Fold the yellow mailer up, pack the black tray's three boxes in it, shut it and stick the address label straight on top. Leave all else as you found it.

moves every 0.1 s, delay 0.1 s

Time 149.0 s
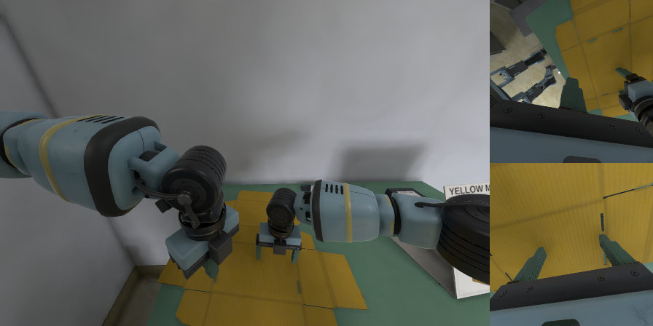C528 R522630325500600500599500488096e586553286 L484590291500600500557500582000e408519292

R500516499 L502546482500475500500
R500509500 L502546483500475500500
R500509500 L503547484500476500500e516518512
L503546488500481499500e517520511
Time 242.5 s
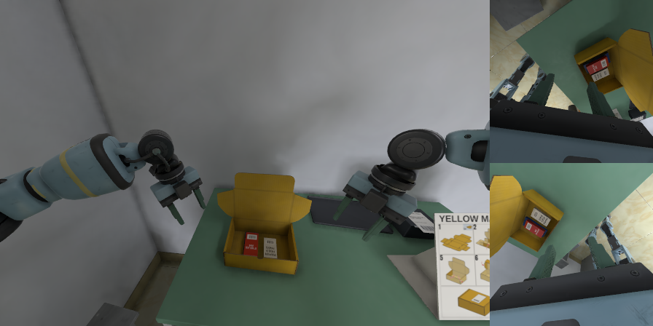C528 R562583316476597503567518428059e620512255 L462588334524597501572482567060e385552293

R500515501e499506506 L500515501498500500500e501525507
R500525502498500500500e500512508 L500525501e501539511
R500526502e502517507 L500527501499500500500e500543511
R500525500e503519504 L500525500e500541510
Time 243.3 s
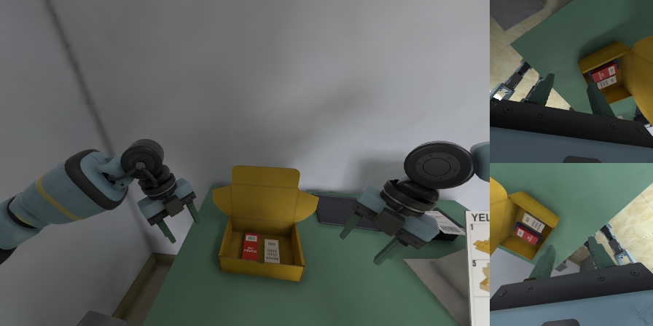C528 R561584303476597501567517427059e620508245 L460590320524597499572483568060e384565286

R500516499e502518498 L501516500501500500500e503531507
R500512500501500500500e501516497 L500512500e503529507
R500507499501500500500e500512496 L500507500501500500500e504523507
Re499504497 L500501500e503512504
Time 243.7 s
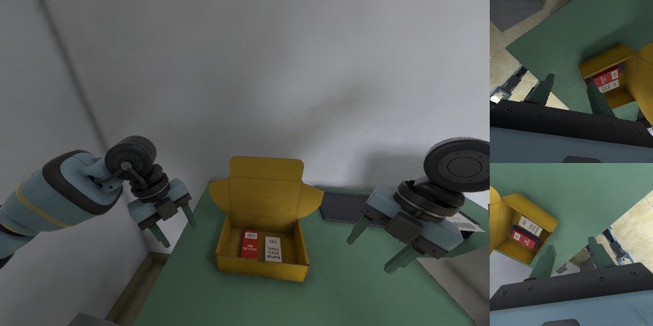C528 R560579297476597502567518428059e620504238 L460585315524597500572482567060e384566284

R500499500 L500498500
hold
hold
hold
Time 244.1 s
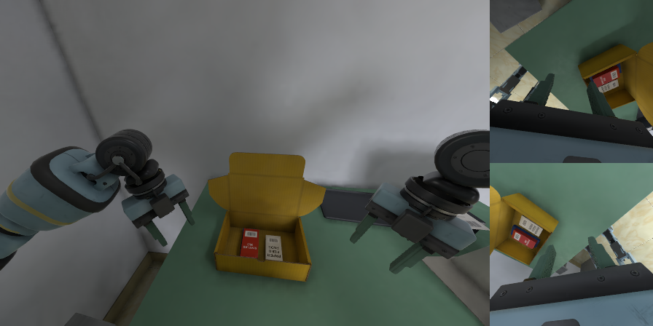C528 R560578296476597503567518428059e620503237 L459583314524597501572482567060e385565284

hold
R501500500
R504499501501501500500
R508498501501503500500
R512496501501504499500
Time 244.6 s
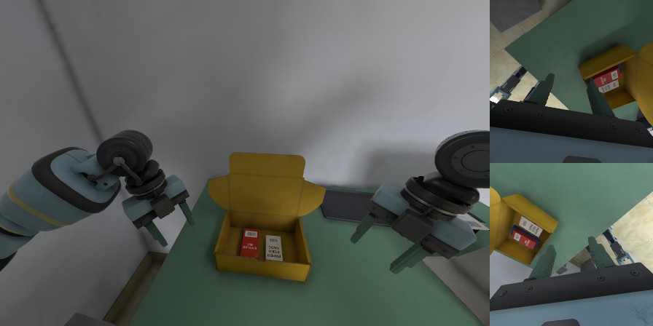C528 R561577297476597504566519427059e621503236 L460583314524597500572482567060e385566284

R515495501501504499500
R518494501502505500500e506499486
R522493501502506500500e507499483
R524493499502507500500e508501481
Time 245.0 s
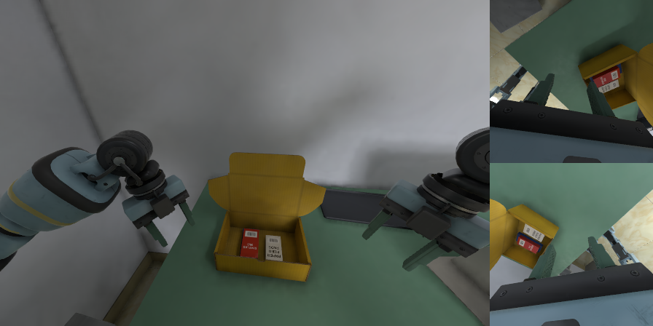C528 R568575297477597507560520423059e624503230 L460583314524597500572482567060e385566284

R526493498502507500500e509504480
R528492497502508500500e510505478
R530492497502509500500e511507477
R531493495502509501500e511509476
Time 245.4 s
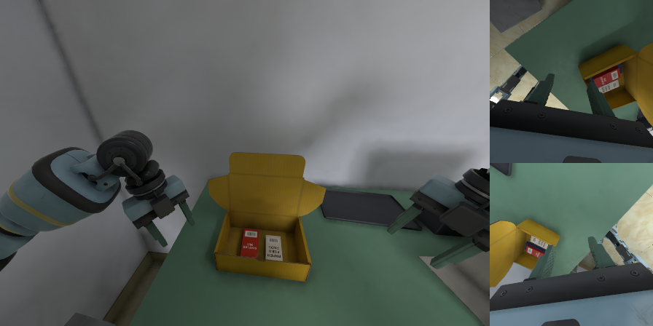C528 R580571296478597513551523417059e628505221 L460583314524597500572482567060e385566284

R531495493502509502500e512512475
R530496493502509502500e512514475
R529498492502509503500e511516476
R527500491502509504500e511519477
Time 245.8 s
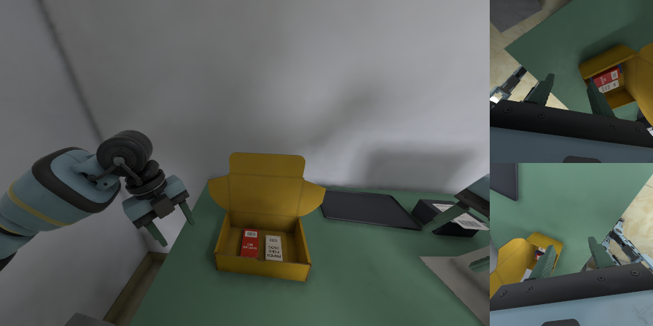C528 R593569294477595519539527412059e634512209 L460583314524597500572482567060e385566284

R525502490501508505500e512523478
R522504491501507505500e511525481
R518507492501507506500
R514509493500506506500
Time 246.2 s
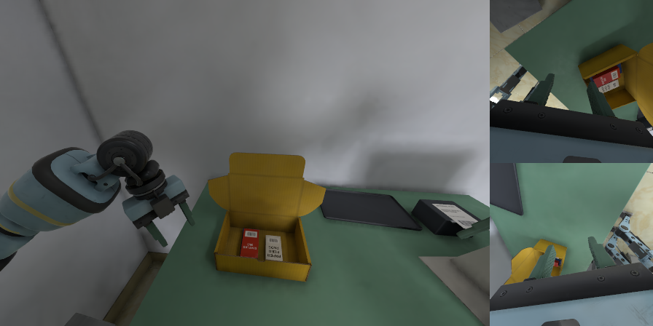C528 R603570290472593525525532409059e639523201 L460583314524597500572482567060e385566284

R510511495500504507500e508529492
R505513497499502507500e508532497
R500514499499501507500e507533502
R496514501499500507500e506534505
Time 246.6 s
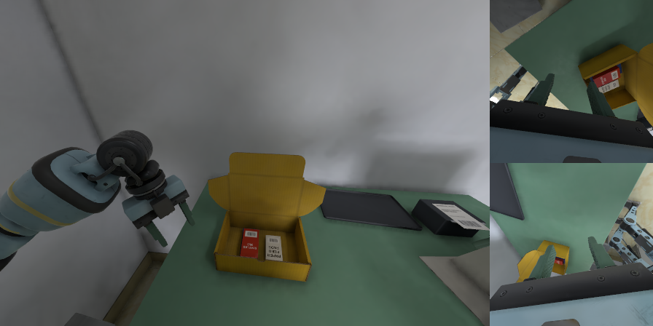C528 R607575288463589526517534408059e642537199 L459583314524597500572482567060e385565284

R491513504499499506500e505533509
R487513506499497505500e504530513
R484511508499495505500e503529517
R481510509499494504500e501526521
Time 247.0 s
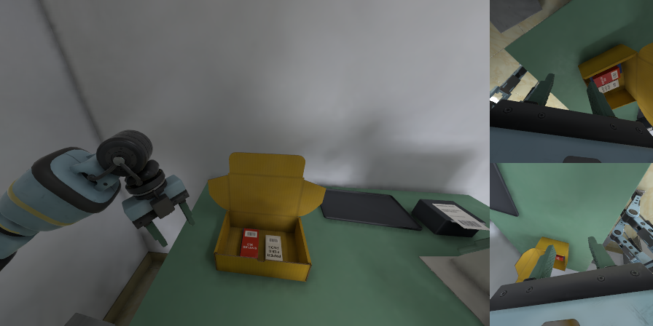C528 R603580290455586524517534408059e644550204 L460583314524597500572482567060e385565284

R478508511499494503500e499522525
R476506511499493502500e498517526
R475503512499492500500e497513528
R474502512499491499500e495510531
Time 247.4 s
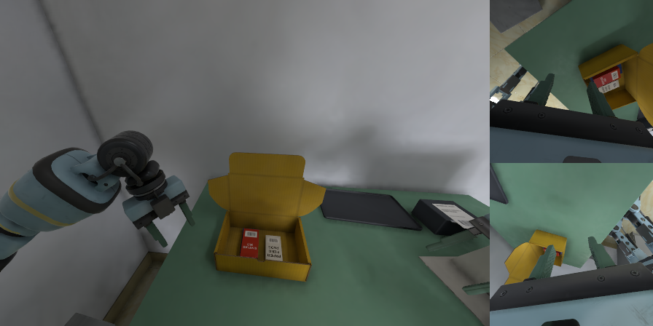C528 R593583294449584517525534409059e643558216 L459583314524597500572482567060e385566284

R474501511499491498500e494506531
R474499511500491497500e493501531
R475498510500492496500e492501530
R477497509500492495500e492497528
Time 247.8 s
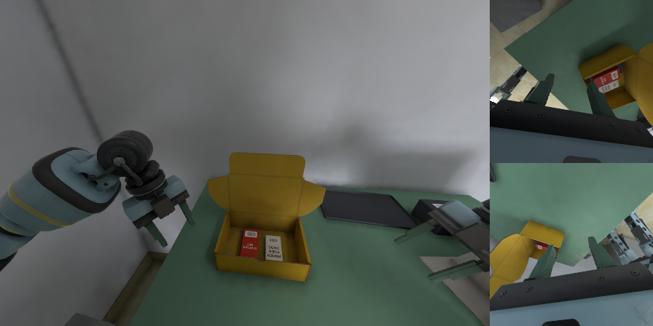C528 R582583299450586510538532413059e640560229 L460583314524597500572482567060e385565284

R479496508500492494500e492493526
R480495507501492494500e491491525
R482495506501493494500e490490524
R485495506501494493500e491489521
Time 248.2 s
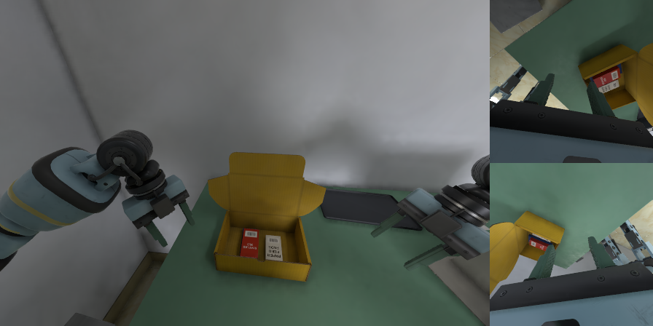C528 R572582303457590505551528419059e636556240 L460583314524597500572482567060e385566284

R486495505501495493500e491488519
R488495504501495493500e491488517
R490495504501496494500e492488514
R492495503501496494500e493489512
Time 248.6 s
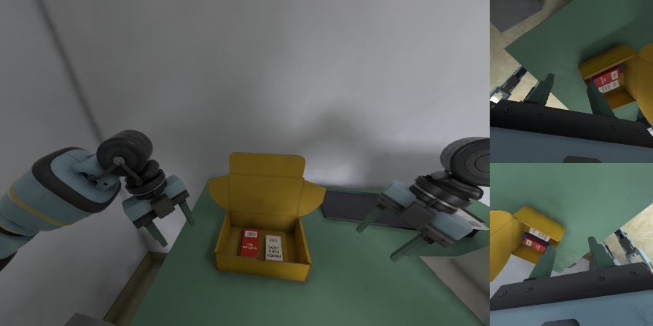C528 R567580305467594503560524423059e632551248 L460583314524597500572482567060e385566284

R493496502501497495500e493491511
R494497502500498496500e494491509
R496497502500498496500e495491507
R497498501501498497500
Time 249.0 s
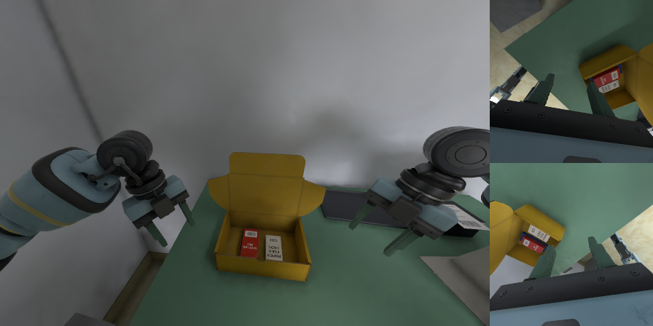C528 R564578306474596502565519426059e629547252 L459583314524597500572482567060e385565284

R498499501
R499499501500500499500
hold
R500500500
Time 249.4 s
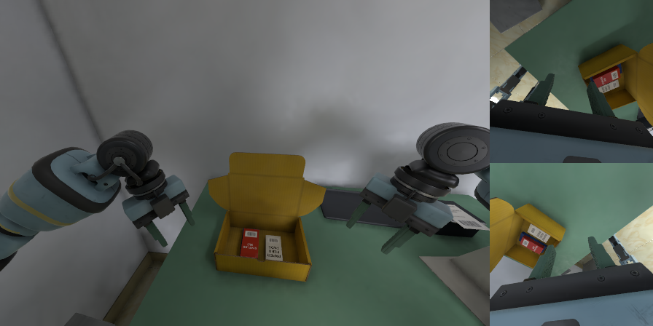C528 R563577306476597503566518427059e629546253 L460583314524597500572482567060e385566284

hold
hold
R503501515496514504493 L501491518496492496500e503489504
R506501531491528507486 L503481537491484492500e507485508
R507502538489533508500 L504477546489481490500e514487512
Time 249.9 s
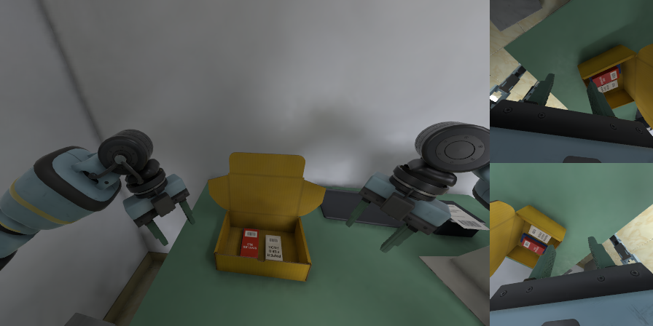C528 R564577311473596502554517418049e627547255 L460581320528596498565482574060e386562286

R507502538490533508494 L503478546489480490500
R507502537491532508500 L503477545489480490500
R506502538491530508503 L503476545489480489500
R506503541493523506500 L504476545490481489500
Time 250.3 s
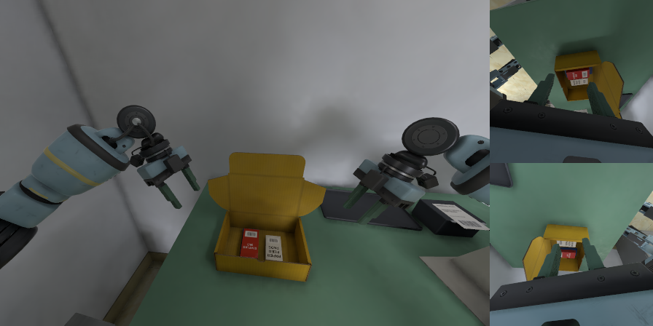C528 R567578327463593503508506400040e622548261 L461570339544590492539489592060e395557292

R505505544496515504508e478497522 L505479544490481490500
R503506545499507503500 L511487533492485490500
R502505545501502502508 L519496521494490489497
R496506542501500502500 L528505511496494487497
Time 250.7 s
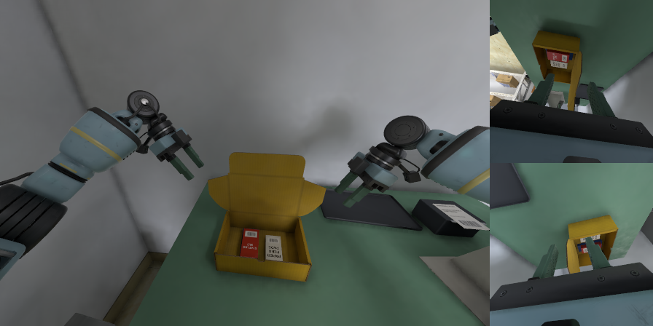C528 R569580346457590504488499401057e610547272 L465563355559580492515499599060e405554297

R488506538501500502508 L535513502498498485500
R472505528502500504500 L539517497499500484500
R459504517502500505500 L539517497499500484500
R468503508502500504500 L541517496498500484500
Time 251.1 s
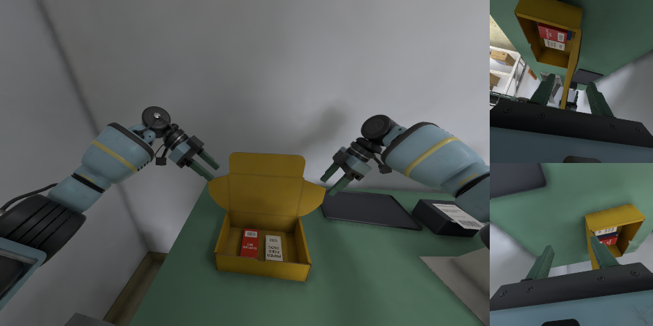C528 R561583360452588505488499401067e594547281 L480568356576565491512500599057e409565297

R486501503 L539517496498500485460
L526511497499500490460
R500500500500499500500 L510504499500499496460
L501500500500500499471
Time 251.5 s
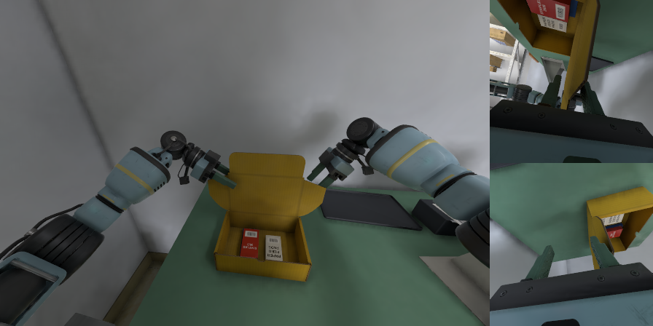C528 R554583361450586506488500401067e592548282 L493574355586550490512500599022e412573296

L499500500500500500500
hold
R501500500
hold
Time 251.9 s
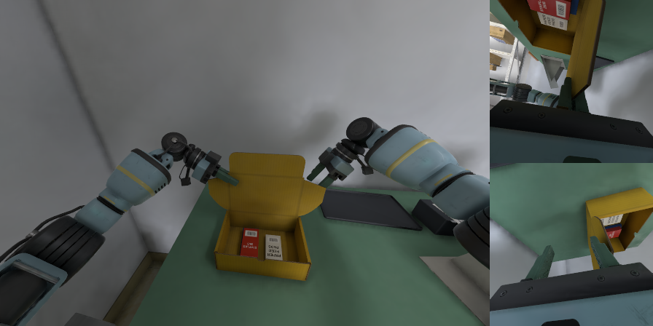C528 R554583361450586506489500401067e592548282 L493574355586550490512500599003e413573296

R500500499
R500500490500500503500
R499500477501500506500e538510482
R494501471501500510500e543515475
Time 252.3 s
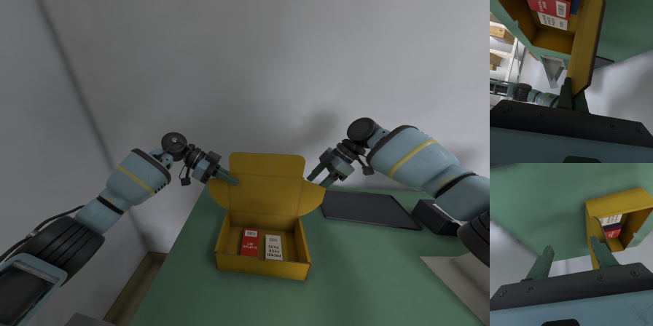C528 R554583358448585506488500401066e600550279 L494574355586550490512500599003e413573296

R485501470501500515500e537519476
R475501477502500519500
R468501484502499521500
R466500494502499522500
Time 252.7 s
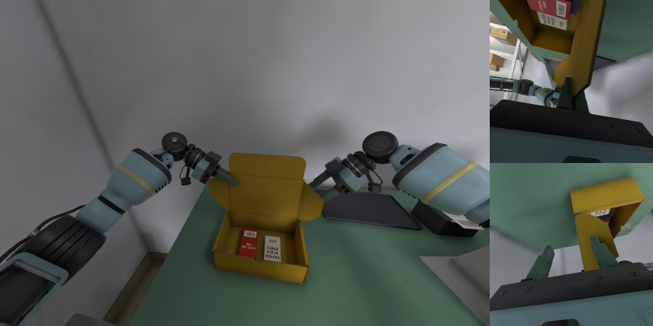C528 R547583347430571509488500401066e611560271 L493574355586550488514500599003e413572296

R466500503503499521478
R468500508502500515500
R473501508501500507460
R483500505500500502460
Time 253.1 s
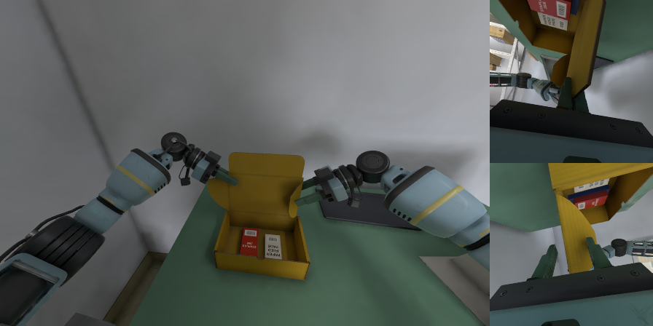C528 R534583348414551510489500401039e607568272 L493574355586550490511500599003e412573296

R493500502500501501469
hold
hold
hold
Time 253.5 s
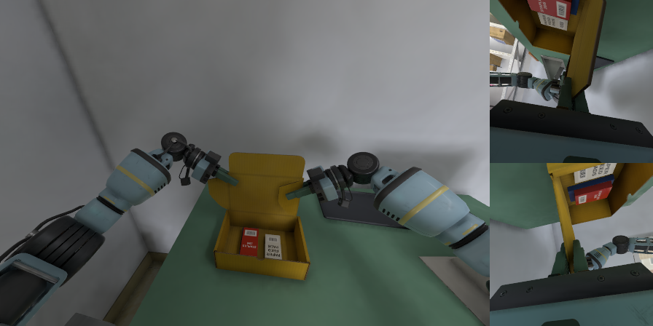C528 R531583349414550510489500401009e606568273 L493574355586550490512500599003e413573296

hold
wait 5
L501500500500499500540
L501500500500499500540
L500500500500500500533
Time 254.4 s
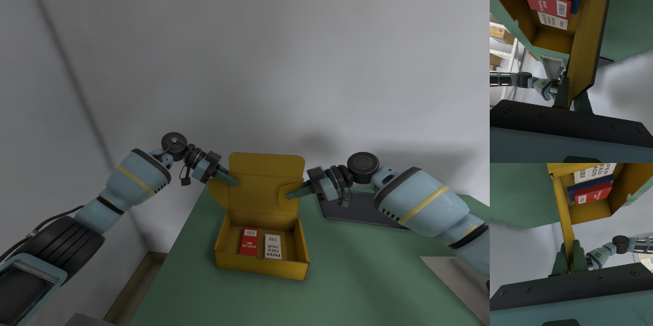C528 R530583349414550510489500401008e606568273 L494574355586550490512500599025e413573296

hold
hold
hold
L493497501500500503500
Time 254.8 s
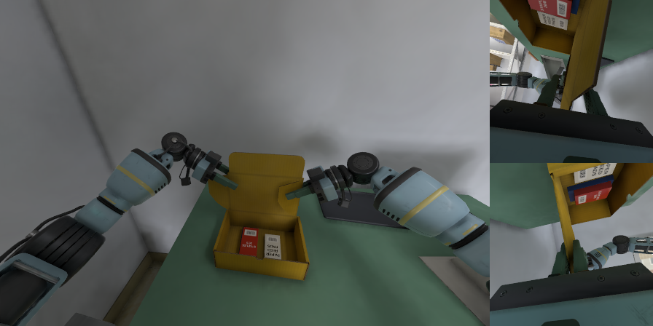C528 R531583349414550510489500401008e606568273 L494574355586550490512500599044e413573296

L477488503501500508500
L462479505501500513500
L457476505501500515500
L458477505502500516500
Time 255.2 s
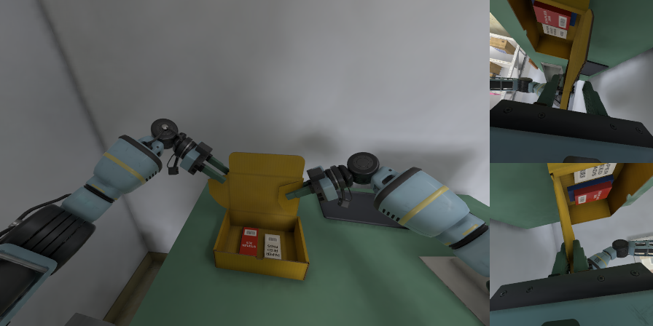C528 R531583349414549510489500401008e606568273 L480566357577563491512500599044e409562297

L460481506502500516500
L467491509502500515488
L480512513502500514500
L494531516501500513478
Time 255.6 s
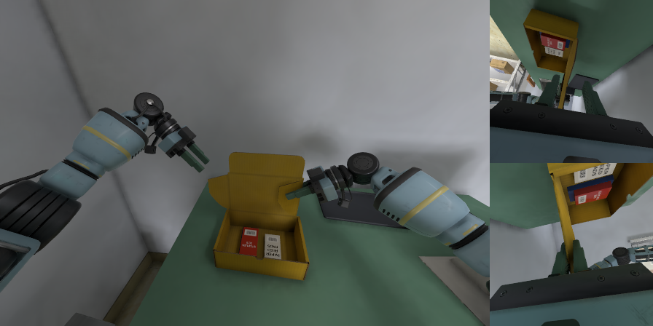C528 R531583349414550510488500401008e606568273 L466564361561579493512500599032e409552298

L504541516501500512500
L513539512501500509493
L525533504501500505500
L530524493501500499528
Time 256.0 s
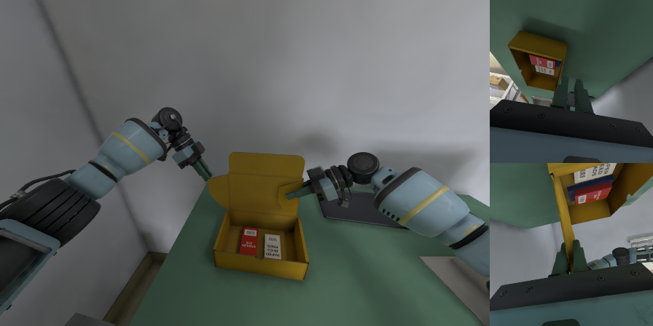C528 R531583349414549510489500401008e606568273 L472580365550586494512500599012e417555300

L520513478499500491500
L511502471498499483540
L520500474497500476534
L534499482496501472521
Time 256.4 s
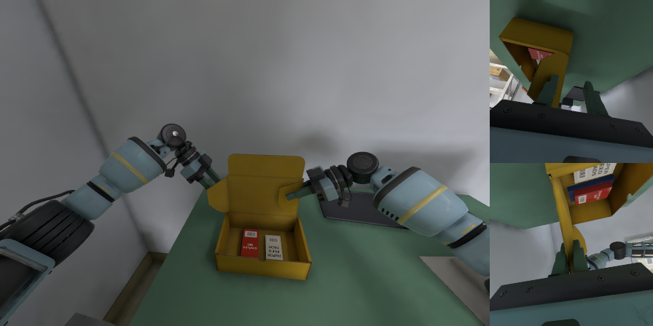C528 R531583348414550507492500400009e606568273 L481583356568573493511500599060e408568296

L542499493496501473500
R500500500503503500500 L537499499500500479500
R498501493510501499500 L518500495508500488500
R497502488515500498500 L502500489515500495500
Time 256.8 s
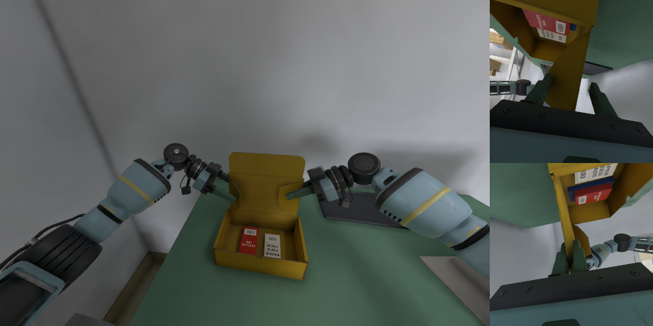C528 R530583348414550514488507401008e608569271 L494583353586550493512494599067e410579293

R497503486517500497500 L497501486517500497500
R497504486517499497500e518505483 L499503487517500498500
R498505487517499498500e516505484 L499504488517500498500
R498506488517499498500 L499505488518500497500
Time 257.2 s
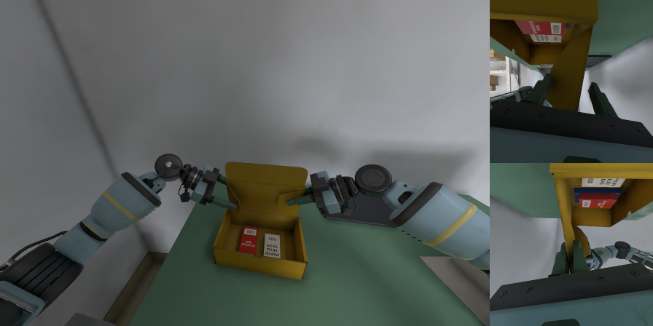C528 R530584342416547527488532406008e617571263 L493584348588548506511468594067e401585287

R498507488517499498500 L499505488518500497500
R498508488517499498500 L499506488517500498500
R499508488517500497500 L499507489516500498500
R499509489517500497500 L499508489517501498500
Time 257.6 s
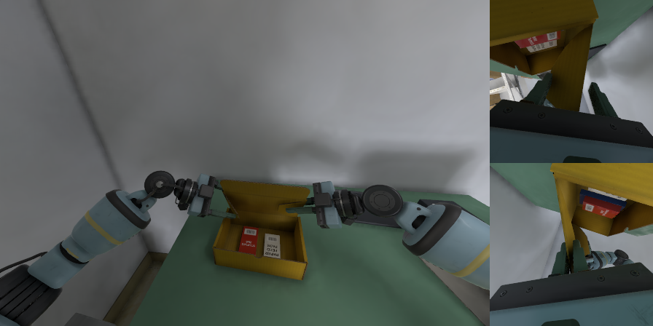C528 R529587337417541539489556418008e622575256 L492587343589542518510444583066e394591280

R499510490517499497500 L499508489517501498500
R499511490517499498500 L499508490517500498500
R499512491517500498500 L499509491517500497500
R499510493514500498500 L493507492514500497497
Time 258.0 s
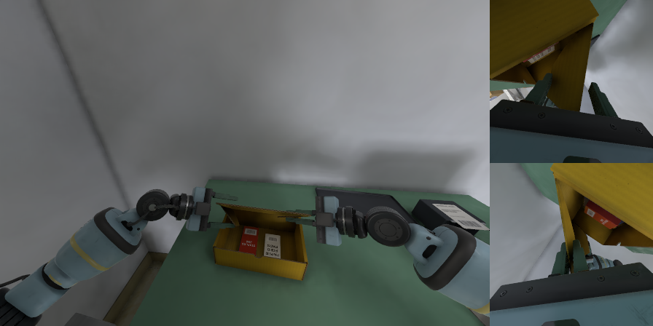C528 R528591333419532548492576435008e625580249 L492591338590533527508424565067e389597272

R500506496507499499500 L476499492508500499500
L462492492502500500495
L456489492
L460487492498499502490
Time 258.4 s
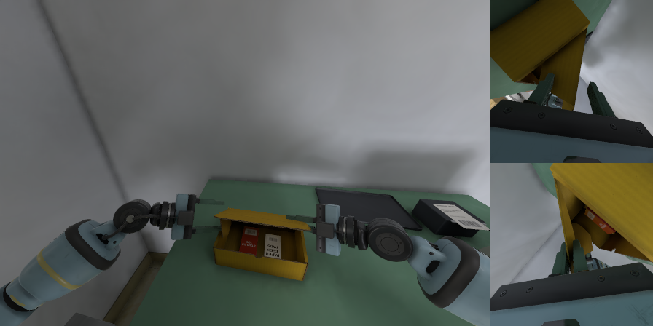C528 R528592332418530550493580440008e626581248 L477589335590530530507420560061e379594263

L471483491493497508500
L482478490487495515483
L493474490483492521500
L499473490480490524480
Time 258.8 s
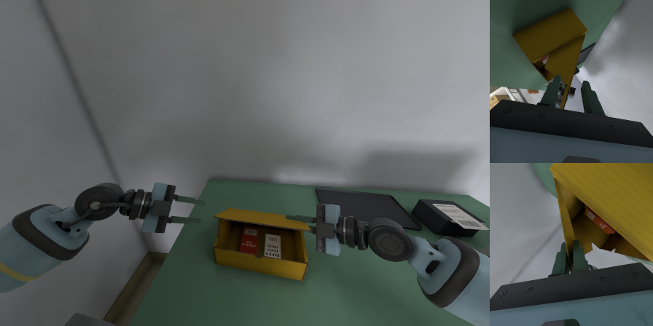C528 R528592332418530550493580440008e625581248 L469580330580553529517434573034e373580266

L501471490479489526500
L503470489479489526489
L513475489483491522500
L526484489487494516500
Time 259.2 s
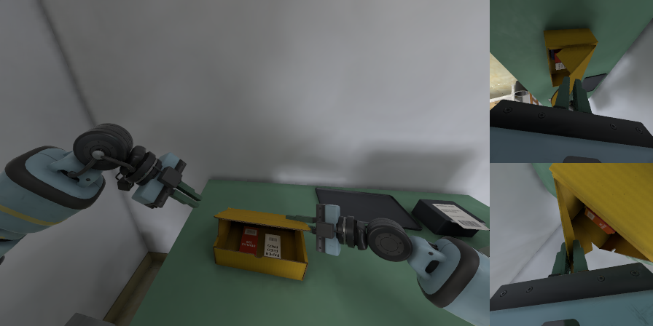C528 R528592332418530550493580440008e625581248 L471568325551584519523465591008e386564285

L539496492493497509500
L550503494
L554507494
L555506495500500499492
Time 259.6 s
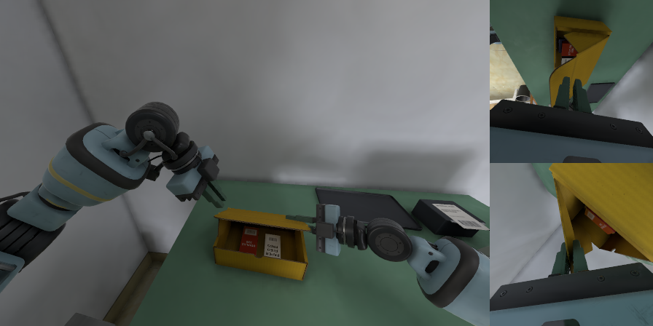C528 R528592332418530550493580440008e625581248 L491568322543589515523473594008e405560296

L554506495
L552507495
L534505497
hold
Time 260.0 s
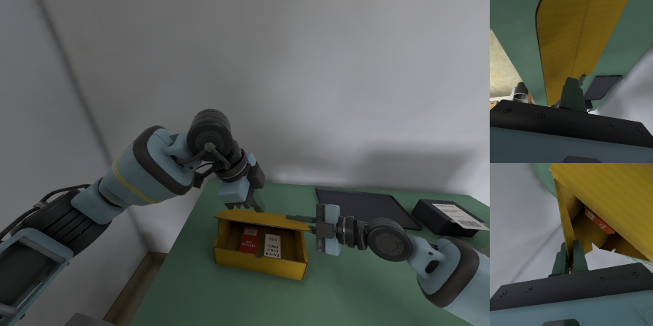C528 R528592332418530550493580440008e625581248 L512570320544589515523473594000e421560301

L500499500
hold
L500500500
hold
hold
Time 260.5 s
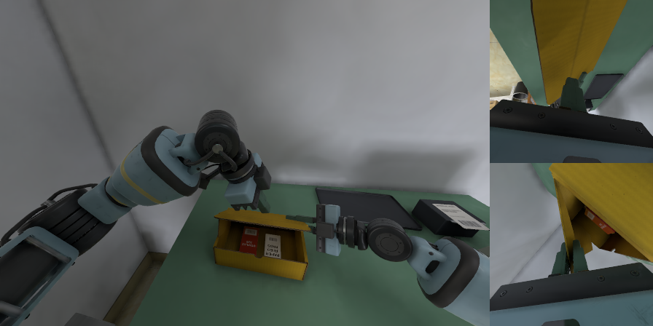C528 R528592332418530550493580440008e625581248 L512570320544588515523473594000e421560301

hold
hold
hold
L501500501
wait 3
L495506490500503500500
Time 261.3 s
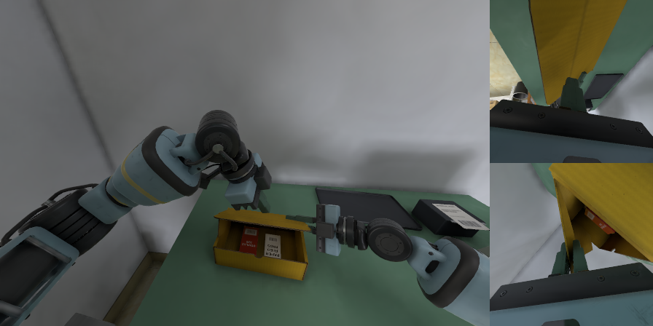C528 R528592332418530550493580440008e625581248 L512570320544588515523473594000e421560301

L491512481500505500500
L491518481500504500500
L495521485
R501499502500501500500 L497526490500501501500
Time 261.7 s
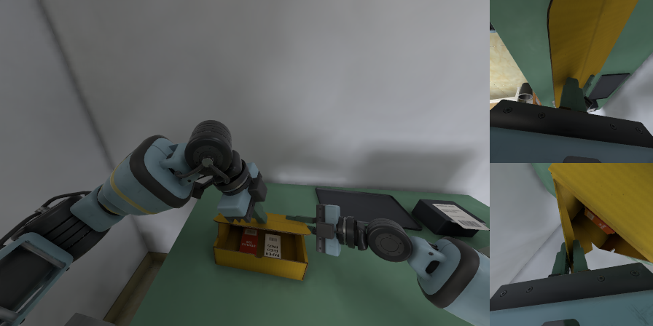C528 R528593331418530549494580440008e625581248 L509576314545588513527472592000e416565299

L498529496
L499530504
L500529511
L502526518
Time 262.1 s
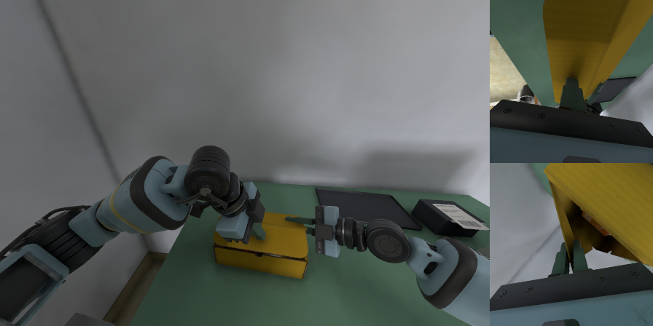C528 R528594332419531550494580441009e625581248 L509586313546588513528472592000e415571297

R500496499501500502500 L502522520
R499499496506499501500e503501495 L501520513
R498502494511499500500e503504492 L499520503
R497505492513499500500e502508491 L499518497
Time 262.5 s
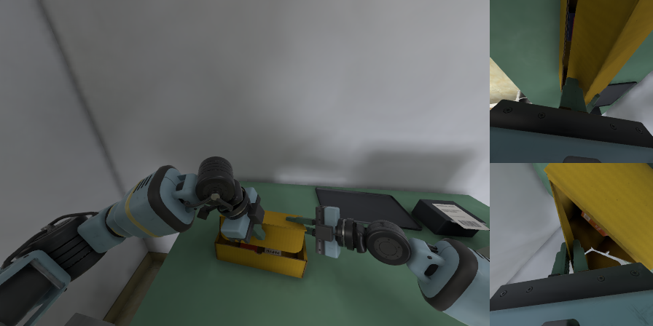C528 R529594332420529552495584446008e626581246 L510593319545588513528472592000e415574296

R497506493514499499500e501509491 L499516496
R497507494513499498500 L499513496
R497506495511499498500 L498508494
R497504496507499499500 L495494487
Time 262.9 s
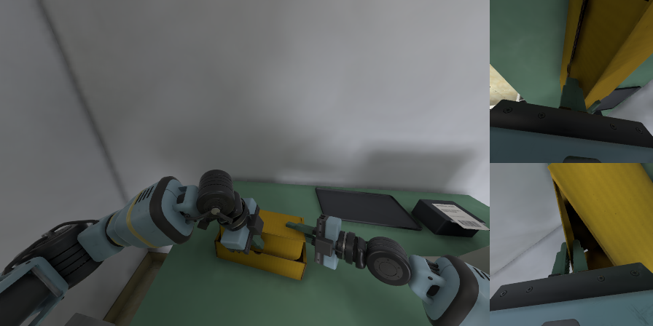C528 R529598330421520557497593463008e626585243 L509599316545589512528473592000e413577295

L493477482
L495466491
L500466508
L505483527
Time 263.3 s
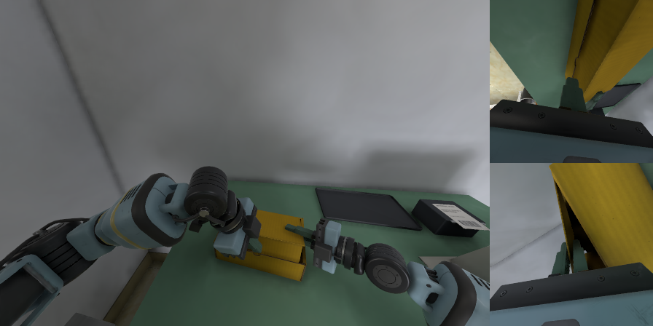C528 R528598329420518558497594466008e627586243 L507589312545588513528472592000e413571297

R500501500501499500516 L507503537
L505515526
R501499499 L502518510
R509496492 L500512501
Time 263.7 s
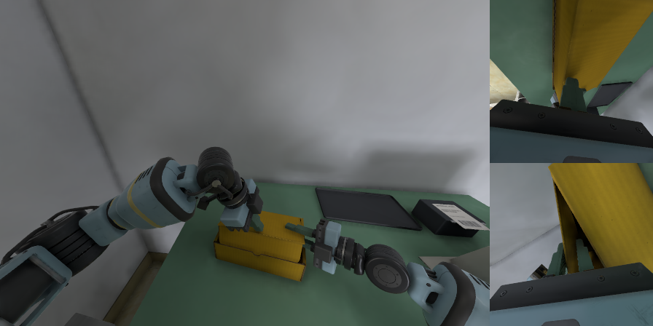C528 R528599329420518557498594467025e627585243 L509590323545589512528473592000e416571297

R519494486
R525494483 L500503500
R525494482 L500504500
R524494482 L499513497
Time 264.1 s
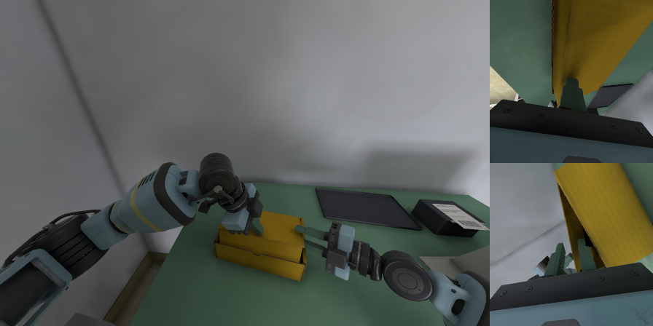C528 R536596323420518557498594467024e633583233 L509592323545589513528473592000e416572297

R522493482499500499505 L499521494
R513486480496498494500 L499522494
R506477478494496488500e513466493 L499518496
R503471476493496484505e510468496 L499516497
